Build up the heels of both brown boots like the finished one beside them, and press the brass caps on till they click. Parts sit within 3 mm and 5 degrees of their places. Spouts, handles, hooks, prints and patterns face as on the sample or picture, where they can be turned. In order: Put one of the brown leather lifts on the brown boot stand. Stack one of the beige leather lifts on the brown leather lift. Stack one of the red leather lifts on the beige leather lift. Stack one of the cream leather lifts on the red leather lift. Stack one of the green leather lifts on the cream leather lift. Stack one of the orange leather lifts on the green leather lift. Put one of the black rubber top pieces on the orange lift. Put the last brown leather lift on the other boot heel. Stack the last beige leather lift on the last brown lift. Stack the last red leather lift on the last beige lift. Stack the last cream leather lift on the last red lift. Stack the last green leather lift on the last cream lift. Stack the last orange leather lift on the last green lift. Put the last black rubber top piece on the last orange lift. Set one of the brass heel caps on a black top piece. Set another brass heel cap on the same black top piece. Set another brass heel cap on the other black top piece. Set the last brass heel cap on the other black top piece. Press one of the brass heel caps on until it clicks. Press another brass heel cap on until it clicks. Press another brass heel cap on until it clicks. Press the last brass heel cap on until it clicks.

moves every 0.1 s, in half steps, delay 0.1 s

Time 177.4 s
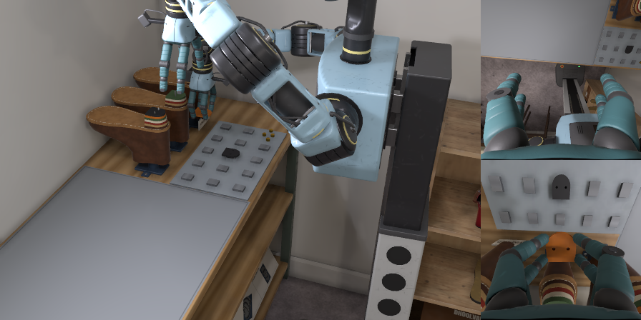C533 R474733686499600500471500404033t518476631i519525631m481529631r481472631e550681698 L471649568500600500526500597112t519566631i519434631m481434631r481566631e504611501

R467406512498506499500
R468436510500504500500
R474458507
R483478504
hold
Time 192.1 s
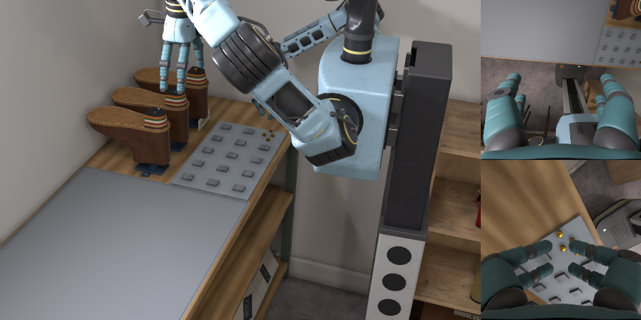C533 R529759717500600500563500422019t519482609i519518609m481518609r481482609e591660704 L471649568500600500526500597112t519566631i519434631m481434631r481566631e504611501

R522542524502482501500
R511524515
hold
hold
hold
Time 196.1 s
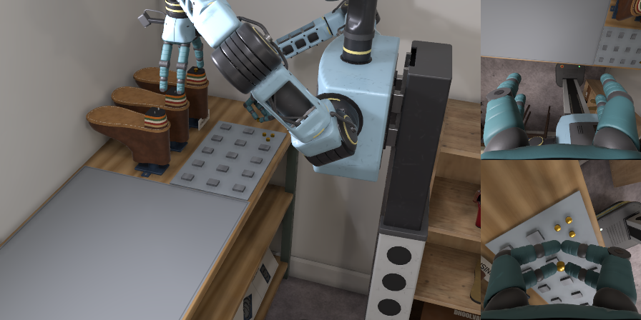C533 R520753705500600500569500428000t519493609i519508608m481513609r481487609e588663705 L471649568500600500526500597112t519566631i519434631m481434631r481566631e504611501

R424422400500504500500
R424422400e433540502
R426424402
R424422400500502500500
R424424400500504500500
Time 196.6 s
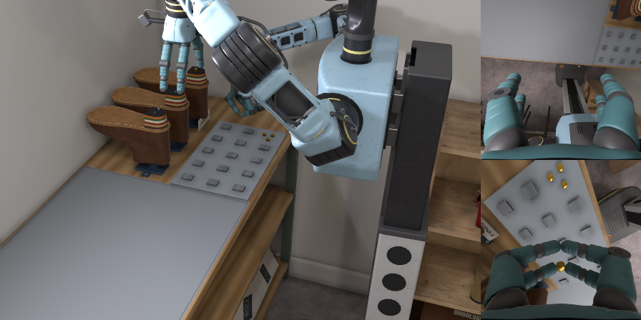C533 R505739686500600500568500426000t519493609i519508608m481513609r481487609e578670705 L471649568500600500526500597112t519566631i519434631m481434631r481566631e504611501

R423424402
R419426404
R408434413500502500500
R395442426
R380458444500502500500
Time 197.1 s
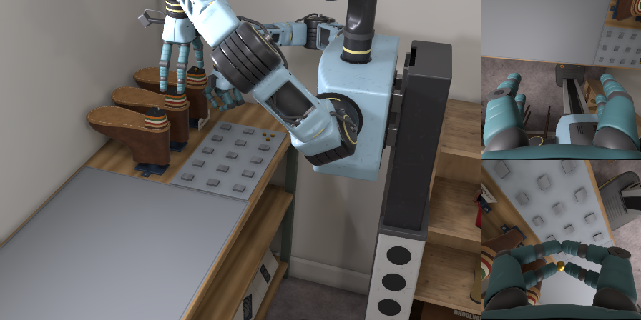C533 R489725668500600500566500425000t519493609i519508608m481513610r481487609e557678701 L471649568500600500526500597112t519566631i519434631m481434631r481566631e504610501

R370472462
R363484477
R362492487
R372496495
R388500498
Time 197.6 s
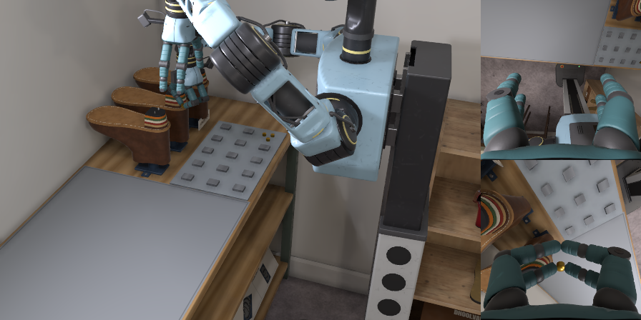C533 R463719661502600500565499424000t519493609i519508608m481513610r481487609e533678688 L471649568500600500526500597112t519566631i519434631m481434631r481566631e504610501

R415500499
R442500501
R467500502
hold
hold
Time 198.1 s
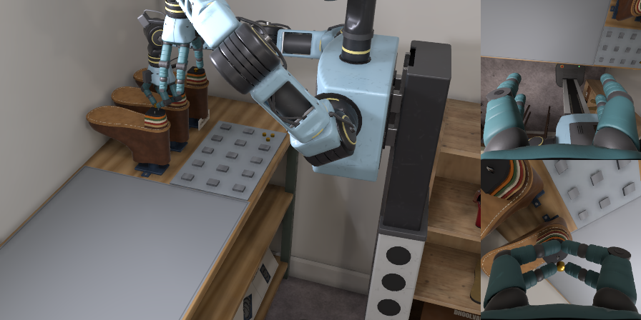C533 R447719660501600500565499424000t519493609i519508608m481513610r481487609e521674676 L471649568500600500526500597112t519566631i519434631m481434631r481566631e504610501

hold
hold
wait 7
R503498503
hold
hold
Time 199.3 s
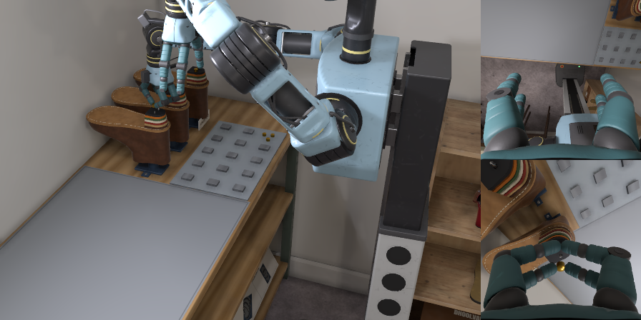C533 R446719661500600500565500424000t519493609i519508608m481513610r481487609e520674676 L471649568500600500526500597112t519566631i519434631m481434631r481566631e504610501

hold
hold
R504510498
R504518498
R503522500
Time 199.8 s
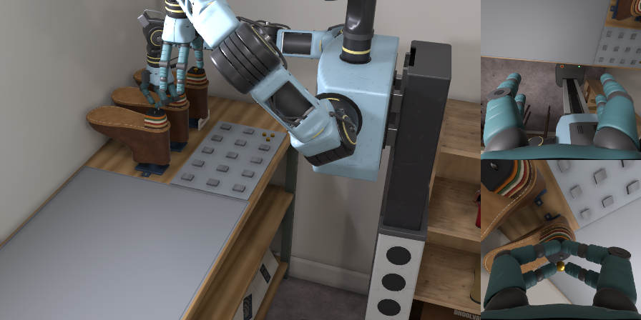C533 R446720661500600500565500424000t519493609i519508608m481513610r481487609e520674676 L471649568500600500526500597112t519566631i519434631m481434631r481566631e504610501

R503520500
R503518500
R503514500
R503510500
hold
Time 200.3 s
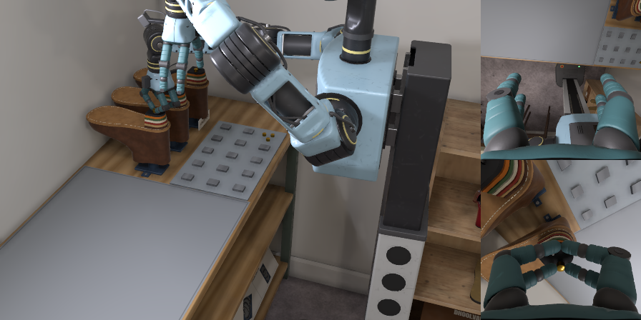C533 R446723661500600500565500424000t519493609i519508608m481513610r481487609e521676676 L471649568500600500526500597112t519566631i519434631m481434631r481566631e504610501

hold
hold
hold
R503500500t500497500i500502500m500500499r500500499
Rt500493501i500507501m500503500r500497500
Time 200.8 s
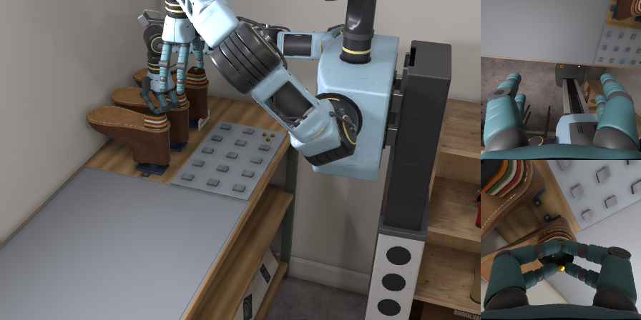C533 R446724661500600500565500424000t519493609i519508608m481513609r481487609e521676676 L471649568500600500526500597112t519566631i519434631m481434631r481566631e504610501

R504498498t500490501i500509501m500505500r500495500
R508482499t500492500i500508500m500505500
R520466498i500505500
R554464498
R592474499
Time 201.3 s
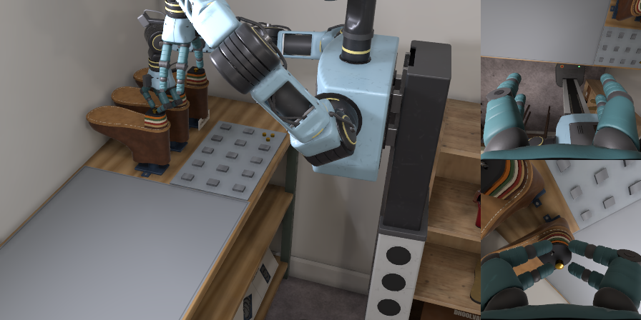C533 R447721661500600500565500424020t519482609i519517609m481518609r481482609e521676677 L471649568500600500526500597112t519566631i519434631m481434631r481566631e504610501

R623486499500502500500
R639494499
R646500502498502499500
R647508508
R640520523500502497500
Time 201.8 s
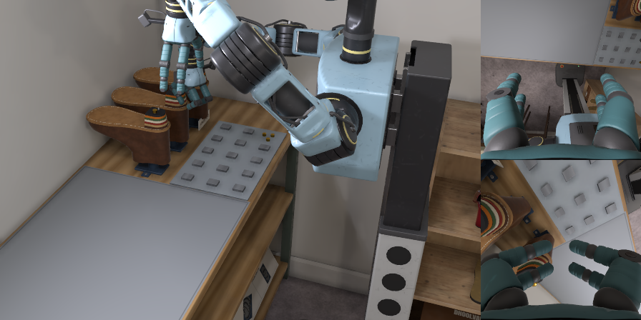C533 R470719661499600501565501424020t519482609i519518609m481518609r481482609e537679691 L471649568500600500526500597112t519566631i519434631m481434631r481566631e504610501

R631534539500502497500
R619550557
R609560572500502497500
R601566579500502497500
R596570582
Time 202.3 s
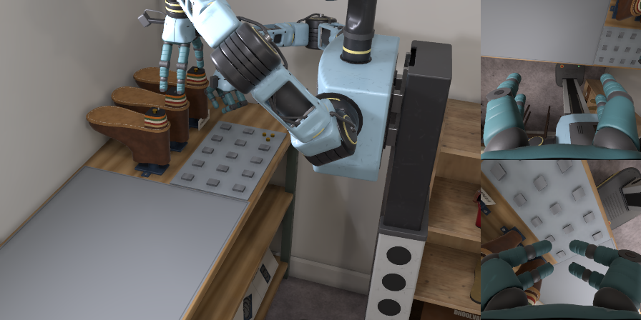C533 R494727670499600500564501423020t519482609i519518609m481518609r481482609e561677702 L471649568500600500526500597112t519566631i519434631m481434631r481566631e504610501

R594570584500502497500
R593570585
R592570587500504500500
R592570587
R592570587
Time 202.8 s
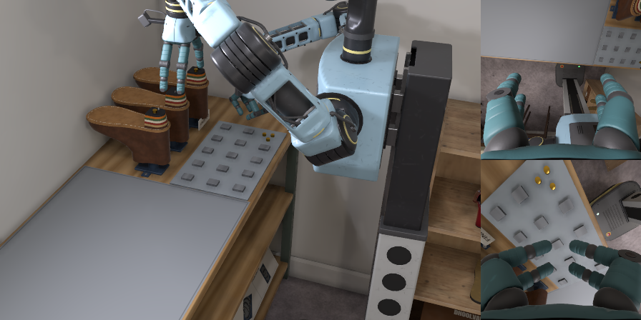C533 R512742687500600500562500422020t519482609i519518609m481518609r481482609e582668705 L471649568500600500526500597112t519566631i519434631m481434631r481566631e504610501

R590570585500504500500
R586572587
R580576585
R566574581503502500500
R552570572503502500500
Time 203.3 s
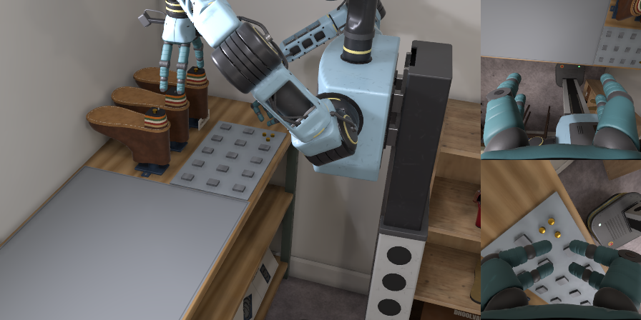C533 R528756704500600499561499421020t519482609i519518609m481518609r481482609e592659704 L471649568500600500526500597112t519566631i519434631m481434631r481566631e504610501

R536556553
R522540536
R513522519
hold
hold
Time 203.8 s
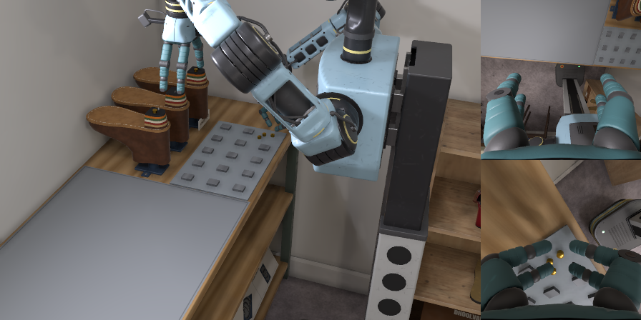C533 R534766713500600500560500420020t519482609i519518609m481518609r481482609e591660704 L471649568500600500526500597112t519566631i519434631m481434631r481566631e504611501

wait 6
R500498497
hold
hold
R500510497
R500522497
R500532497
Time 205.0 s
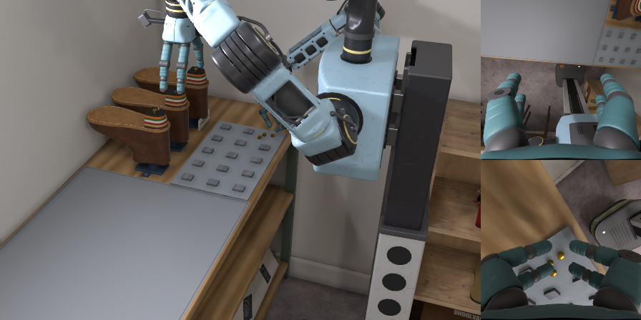C533 R534766713500600500560500420020t519482609i519518609m481518609r481482609e591660704 L471649568500600500526500597112t519566631i519434631m481434631r481566631e504610501

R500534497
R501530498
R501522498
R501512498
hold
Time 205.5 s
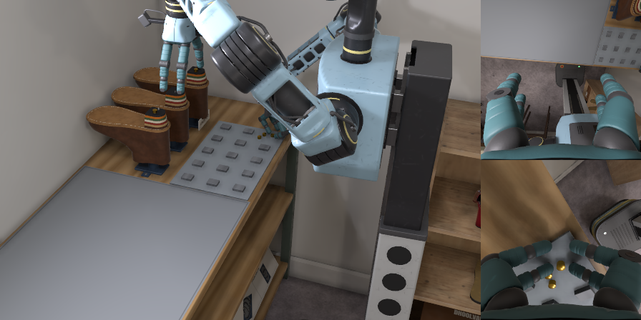C533 R534772713500600500560500420020t519482609i519518609m481518609r481482609e589664704 L471649568500600500526500597112t519566631i519434631m481434631r481566631e504610501

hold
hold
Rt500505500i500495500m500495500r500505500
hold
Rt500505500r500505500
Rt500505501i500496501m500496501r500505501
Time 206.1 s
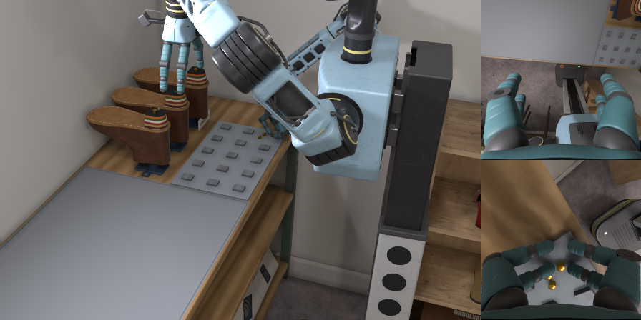C533 R534773713500600500560500420013t519485609i519515608m481515609r481485609e589665704 L471649568500600500526500597112t519566631i519434631m481434631r481566631e504610501

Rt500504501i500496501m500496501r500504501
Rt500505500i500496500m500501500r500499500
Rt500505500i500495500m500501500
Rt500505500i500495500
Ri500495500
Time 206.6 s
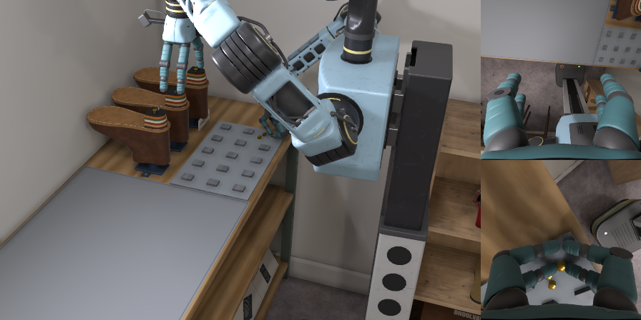C533 R534773713500600500560500420000t519493609i519509609m481513609r481487609e589665704 L471649568500600500526500597112t519566631i519434631m481434631r481566631e504610501

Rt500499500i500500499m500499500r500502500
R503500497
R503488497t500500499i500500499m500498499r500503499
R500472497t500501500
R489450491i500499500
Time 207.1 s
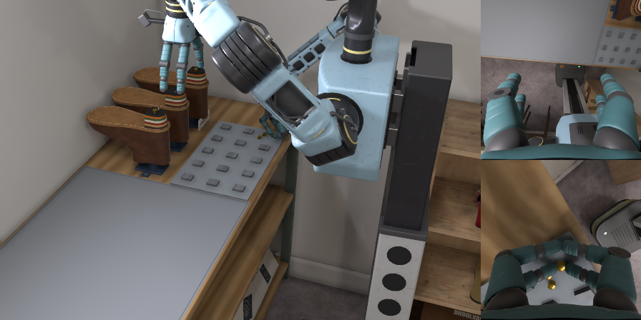C533 R534772713500600500560500420000t519493608i519508609m481513609r481487609e589665704 L471649568500600500526500597112t519566631i519434631m481434631r481566631e504611501

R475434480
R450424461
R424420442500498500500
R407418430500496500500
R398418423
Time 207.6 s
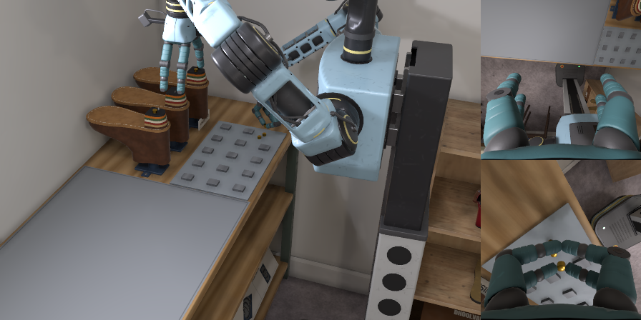C533 R525759707500600500560500420000t519494609i519508609m481513609r481487609e590662704 L471649568500600500526500597112t519566631i519434631m481434631r481566631e504610501

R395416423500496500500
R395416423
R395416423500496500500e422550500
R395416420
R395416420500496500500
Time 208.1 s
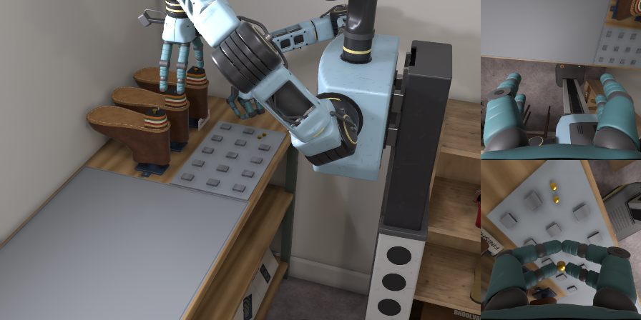C533 R505744693500600500562500422000t519494609i519508609m481513609r481487609e580670705 L471649568500600500526500597112t519566631i519434631m481434631r481566631e504610501

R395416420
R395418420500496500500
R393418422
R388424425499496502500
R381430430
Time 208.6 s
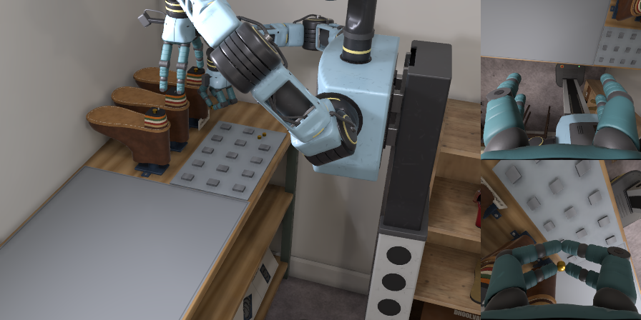C533 R484728678501600500564500423000t519494609i519508609m481513609r481487609e559678702 L471649568500600500526500597112t519566631i519434631m481434631r481566631e504610501

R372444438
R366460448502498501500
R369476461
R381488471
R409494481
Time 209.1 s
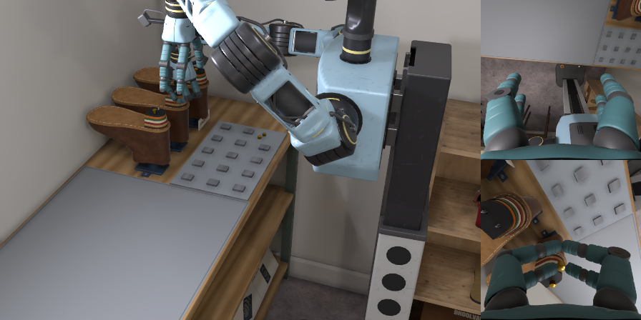C533 R459719667501600500565499424000t519494609i519508609m481513609r481487609e533678689 L471649568500600500526500597112t519566631i519434631m481434631r481566631e504610501

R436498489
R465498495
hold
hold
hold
